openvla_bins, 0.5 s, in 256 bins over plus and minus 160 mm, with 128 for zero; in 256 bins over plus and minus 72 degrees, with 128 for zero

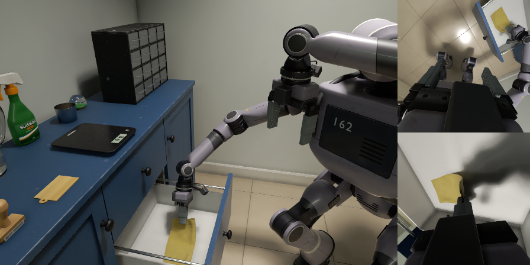R -62 354 1082, -4 100 4, 24 -3 97, 3. L 218 -5 655, 2 89 45, -51 -38 77, 94. Camera 1210, -2 -89 -45

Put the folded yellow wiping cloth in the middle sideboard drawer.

134 151 164 134 128 126 0 128 128 128 128 128 128 255
